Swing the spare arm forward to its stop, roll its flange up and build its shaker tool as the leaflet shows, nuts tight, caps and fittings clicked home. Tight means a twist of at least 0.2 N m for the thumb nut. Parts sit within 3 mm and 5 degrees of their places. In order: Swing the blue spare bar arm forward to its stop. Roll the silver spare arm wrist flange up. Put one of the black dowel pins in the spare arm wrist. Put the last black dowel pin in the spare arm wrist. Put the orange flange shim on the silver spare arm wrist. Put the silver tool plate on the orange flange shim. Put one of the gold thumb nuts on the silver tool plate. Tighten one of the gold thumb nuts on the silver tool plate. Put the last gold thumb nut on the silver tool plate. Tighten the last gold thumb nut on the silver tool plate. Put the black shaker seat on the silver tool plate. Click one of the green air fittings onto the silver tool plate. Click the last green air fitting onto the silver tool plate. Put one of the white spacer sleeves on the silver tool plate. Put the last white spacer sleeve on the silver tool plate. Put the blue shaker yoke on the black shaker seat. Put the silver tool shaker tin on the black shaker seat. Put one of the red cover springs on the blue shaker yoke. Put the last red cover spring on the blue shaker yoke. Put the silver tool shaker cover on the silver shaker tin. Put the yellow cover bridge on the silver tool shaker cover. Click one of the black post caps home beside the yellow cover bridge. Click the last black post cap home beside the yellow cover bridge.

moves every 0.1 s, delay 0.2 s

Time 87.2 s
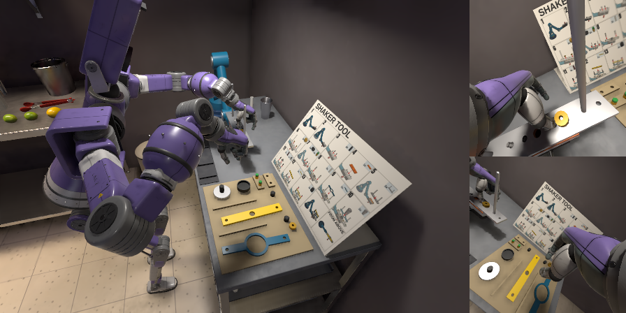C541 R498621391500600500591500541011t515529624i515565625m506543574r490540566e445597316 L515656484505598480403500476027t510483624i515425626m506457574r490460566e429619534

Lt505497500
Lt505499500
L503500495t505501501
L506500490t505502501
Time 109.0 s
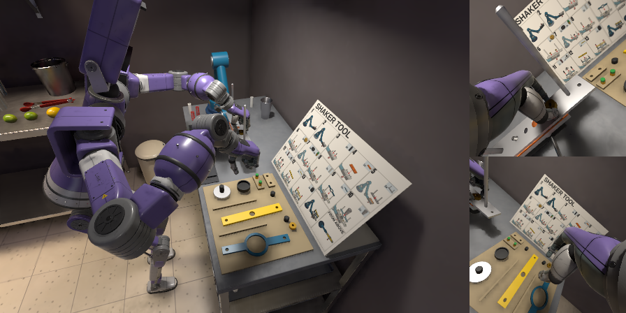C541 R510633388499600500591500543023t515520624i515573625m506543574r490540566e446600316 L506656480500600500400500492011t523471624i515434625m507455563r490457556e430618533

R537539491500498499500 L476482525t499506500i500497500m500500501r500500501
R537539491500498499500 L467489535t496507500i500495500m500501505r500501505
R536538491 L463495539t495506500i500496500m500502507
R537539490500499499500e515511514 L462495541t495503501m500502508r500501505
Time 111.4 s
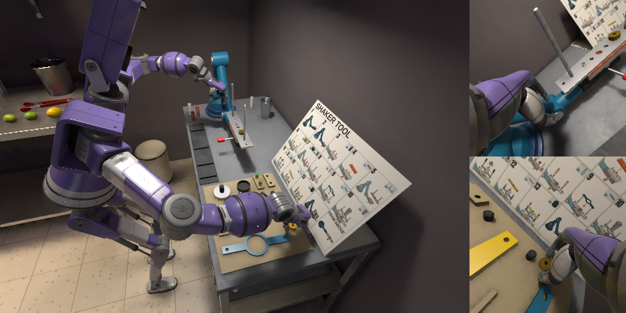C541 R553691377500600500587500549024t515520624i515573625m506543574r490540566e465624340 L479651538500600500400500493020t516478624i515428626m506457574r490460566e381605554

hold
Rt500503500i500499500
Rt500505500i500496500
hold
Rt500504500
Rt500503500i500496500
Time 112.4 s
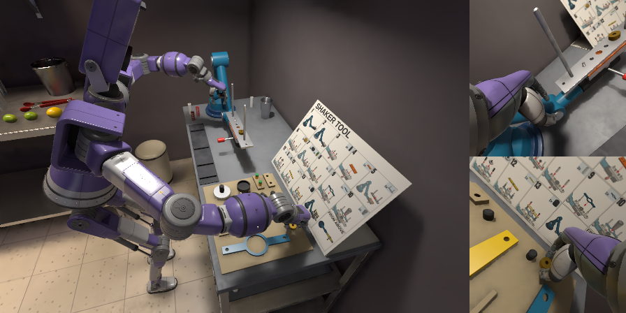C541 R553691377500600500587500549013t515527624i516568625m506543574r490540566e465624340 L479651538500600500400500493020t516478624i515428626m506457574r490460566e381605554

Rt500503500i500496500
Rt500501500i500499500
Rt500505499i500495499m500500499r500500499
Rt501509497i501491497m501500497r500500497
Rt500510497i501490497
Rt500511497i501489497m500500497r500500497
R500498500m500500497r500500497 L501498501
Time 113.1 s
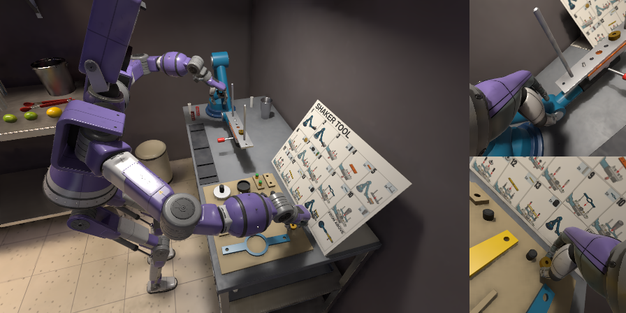C541 R553691377500600500587500549010t515529624i516565625m507543572r490540564e465624340 L479651538500600500400500493020t516478624i515428626m506457574r490460566e381605554

R500487502t501511498m500500497 L508488505
R500475504m500500497r500500497e501486493 L516477509e517497500
R499469513 L523469512
R498467522m500500497r500501497 L526463514
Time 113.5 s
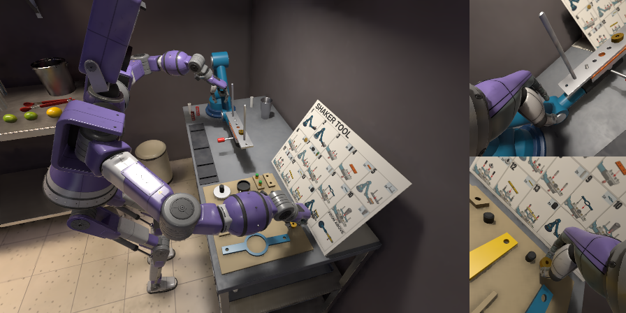C541 R553686377500600501587499549009t515530624i515565625m507543568r490541561e465621338 L482646540500600500400500493020t516478624i515428626m506457574r490460566e385605553

R498467526 L527462515
R498469527m500500497r500501497 L527461515
R498474523 L527461515
R499480517 L527461515
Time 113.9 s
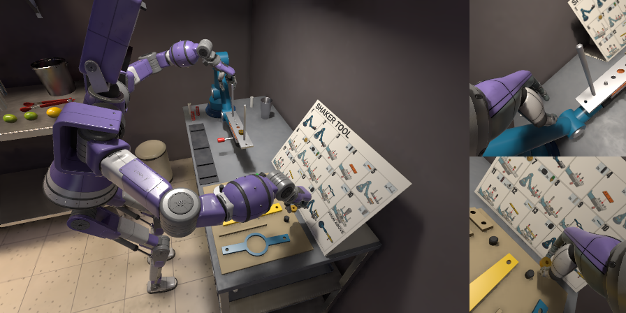C541 R552672387500600500587500549009t515530624i515565625m507543565r490542558e467616338 L493630547500600500400500493020t516478624i515428626m506457574r490460566e398603552

R500489509m500501499r500501499 L527462515
L526463514e537479485
L522469512e531479485
L517476510e523481487
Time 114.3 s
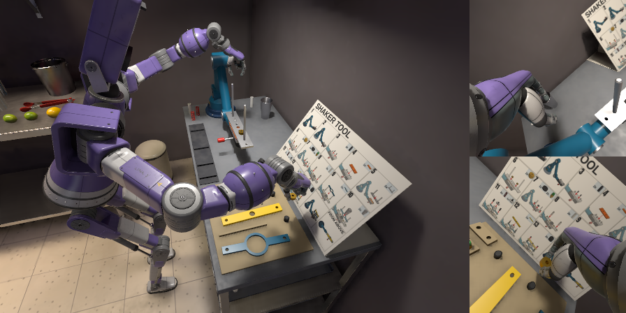C541 R551667392500600500587500549010t515530624i515565625m507544563r490542556e468614340 L505614553500600499400500493020t516478624i515428626m506457574r490460566e414597546

R499500500 L509488506
hold
hold
L500500500
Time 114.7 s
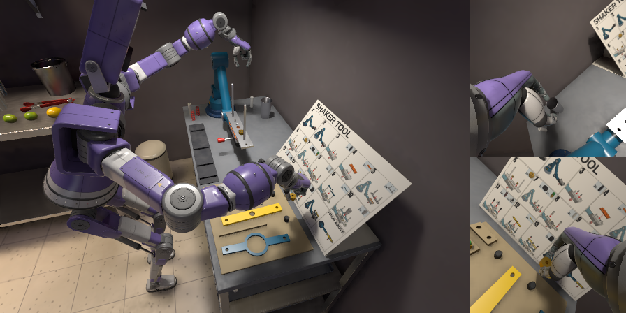C541 R551667392500600500587500549010t515530624i515565625m507544563r490543556e468614339 L509607555500600500400500493020t516478624i515428626m506457574r490460566e421591542

hold
B500502499
B500505498
B500509496
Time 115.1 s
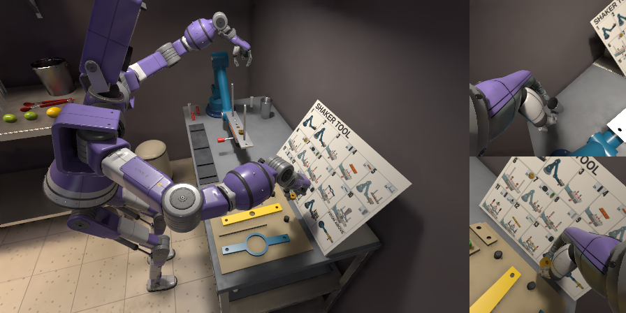C541 R551667392500600501587500549010t515530624i515565625m507544563r490543556e468614340 L510607555500600500400500493020t516478624i515428626m506457574r490460566e420591543

B499513495
B499516493
B499520492
B500523490
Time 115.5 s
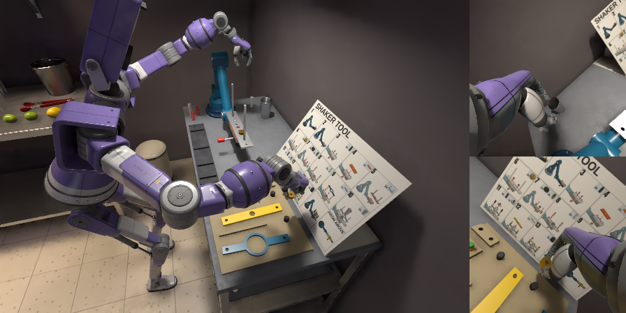C541 R549667394500600501588500547010t515530624i515565625m507544563r490543556e465614343 L510607558500600500400500495020t516478624i515428626m506457574r490460566e421591547

B500526489
B499528488
B499530487
B499533486
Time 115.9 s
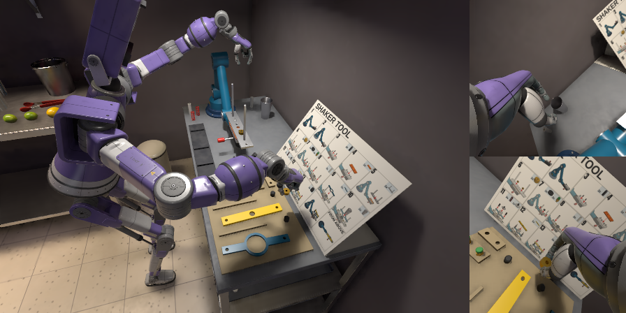C541 R546667399500600501590500544010t515530624i515565625m507544563r490543556e459614351 L511607564500600500400500498020t516478624i515428626m506457574r490460566e422591556

B499536485
B499538484
B500538484
L500500500 B500538484
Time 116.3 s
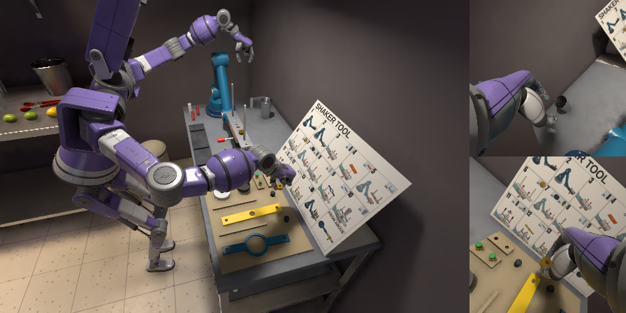C541 R540667406500600501591500540010t515530624i515565625m507544563r490543556e452614362 L513607573500600500400500502020t516478624i515428626m506457574r490460566e423591568

B499538483
B499539483
B499539484
B499538484
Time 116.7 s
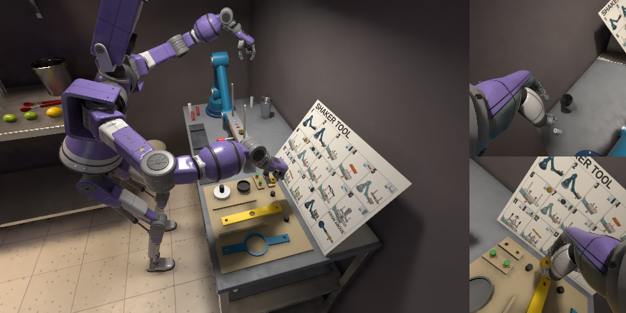C541 R535667414500600501593500536010t515530624i515565625m507544563r490543556e444614374 L516607582500600500400500507020t516478624i515428626m506457574r490460566e426591582

B499538484
B499537484
B499536485
B499533486
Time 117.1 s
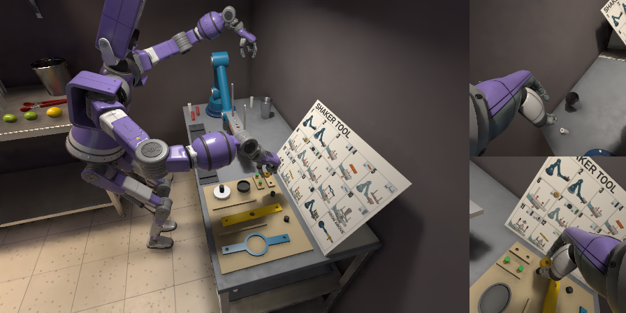C541 R530667422500600501595500531010t515530624i515565625m507544563r490543556e438614386 L519607591500600500401500512020t516478624i515428626m506457574r490460566e429591595

B500530487
B500528488
B499526489
B499523490
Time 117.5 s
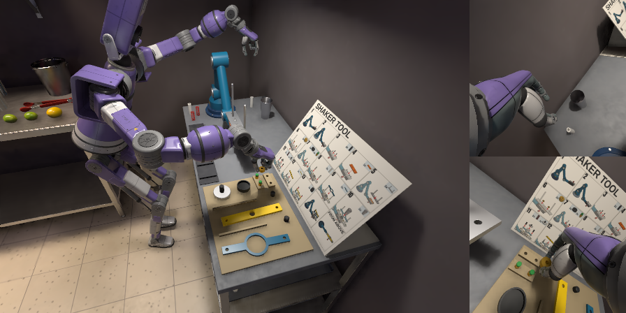C541 R526667429500600500596500528010t515530624i515565625m507544563r490543556e433614397 L522607598500600500401500516020t516478624i515428626m506457574r490460566e433591605

B499519492
B500516494
B500513495
B500509496
